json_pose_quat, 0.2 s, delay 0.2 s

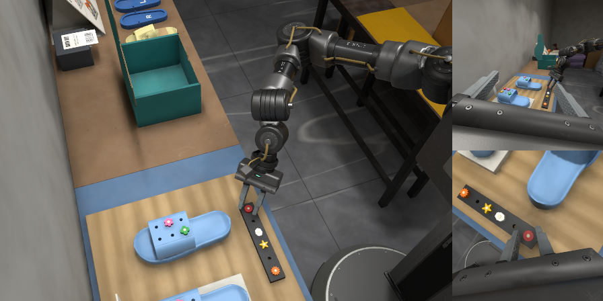R 519 -262 890, 38 37 -85, 70 -72 0, 31. L 509 167 1200, 39 -92 -7, -89 -35 -31, 110. Camera 787 211 1878, -22 -54 -81, -94 34 3
{"right": {"position": [0.519, -0.262, 0.890], "rotation": [0.104, -0.890, -0.362, -0.255], "gripper": 0.031}, "left": {"position": [0.509, 0.167, 1.200], "rotation": [0.285, 0.539, -0.495, 0.619], "gripper": 0.110}}

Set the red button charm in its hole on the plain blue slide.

{"right": {"position": [0.519, -0.263, 0.888], "gripper": 0.000}}
